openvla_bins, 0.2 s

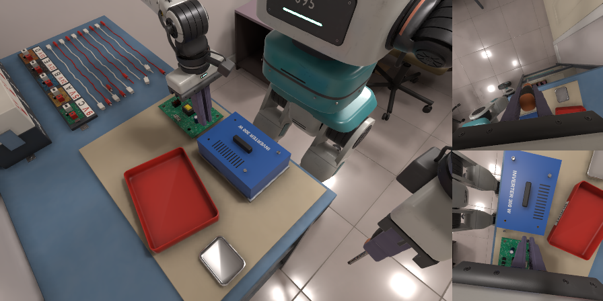R -56 -85 675, 5 57 82, -71 60 -38, 8. L 213 122 342, 5 57 82, -85 46 -26, 29. Base. Camera 614, -5 -57 -82

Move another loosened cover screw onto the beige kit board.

128 137 154 128 131 132 0 128 128 128 128 128 128 0 128 128 128
